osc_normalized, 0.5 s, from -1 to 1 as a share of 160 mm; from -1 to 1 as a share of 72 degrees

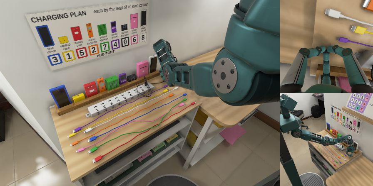R 556 -294 16, 1 1 -100, 29 96 1, 9, tips 0 -12 151, 10 6 151, -13 8 152. Base. Camera 10 283 592, 61 -42 -67, -55 -83 1

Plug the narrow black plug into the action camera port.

[0.043, 0.007, -0.010, -0.002, -0.002, 0.007, 1.00, 0.000, 0.000, 0.000, 0.000, 0.000, 0.000, 0.000, 0.000, 0.000, 0.000, 0.000, 0.000]
